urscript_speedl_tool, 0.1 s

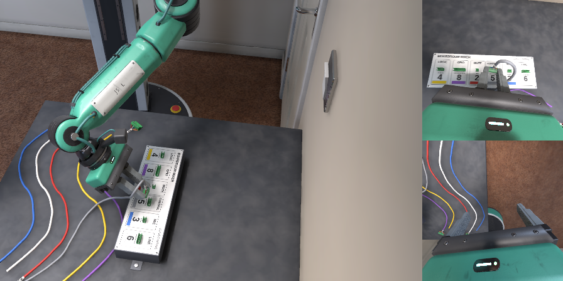R -546 752 651, 0 100 0, -100 0 -4, 110. L -147 852 587, 65 75 -14, -26 5 -96, 19. Camera 938, 1 76 65, 100 -1 0

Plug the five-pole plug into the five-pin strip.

speedl(in_tool([0.000, 0.000, 0.000, 0.00, 0.00, 0.00]), a=5) # right
rq_move(0) # right
speedl(in_tool([-0.014, 0.010, 0.017, 0.10, 0.01, -0.28]), a=5) # left
rq_move(255) # left
